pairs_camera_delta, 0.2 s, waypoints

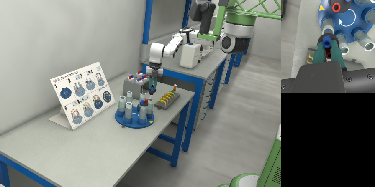R 69 -39 1427, -10 90 43, -99 -8 -7, 15. Base. Camera 1583, 10 -90 -42

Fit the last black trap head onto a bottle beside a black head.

position x=+0 y=+1 z=+1 grip=-6 | base forward=+0 left=+0 turn_left=+0.0
